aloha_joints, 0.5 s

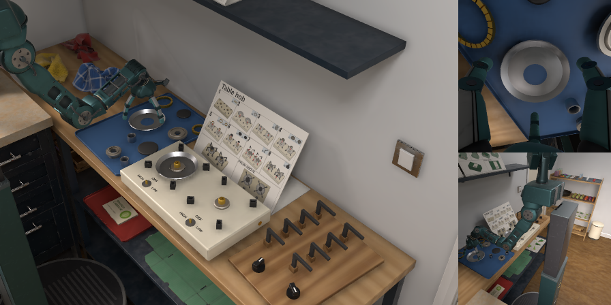R joints -6 23 86 22 -75 147, 558 93 52, 0 0 -100, -77 -64 0, 148, tips 0 -84 152, 73 42 152, -73 42 153. Torso joints 757. Base. Camera -404 -1516 1343, 51 59 -63, 76 -66 0
[-0.109, 0.405, 1.493, 0.382, -1.305, 2.569, 1.00, 0.000, -0.084, 0.152, 0.073, 0.042, 0.152, -0.073, 0.042, 0.153, 0.757, 0.000, 0.000, 0.000]

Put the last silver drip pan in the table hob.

[-0.108, 0.396, 1.421, 0.392, -1.230, 2.536, 1.00, 0.000, -0.084, 0.152, 0.073, 0.042, 0.152, -0.073, 0.042, 0.153, 0.757, 0.000, 0.000, 0.000]
